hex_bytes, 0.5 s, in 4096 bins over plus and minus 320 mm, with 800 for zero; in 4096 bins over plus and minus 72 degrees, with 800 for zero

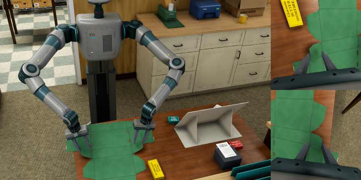R -287 1286 1200, 21 98 4, -96 21 -18, 52. L 49 1285 1261, -21 98 -4, -96 -21 -18, 52. Base. Camera 1339, 1 58 82, 100 -2 0

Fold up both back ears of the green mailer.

8026487FD8E980180599E8049B97FD7137FD7FC9A5800800800
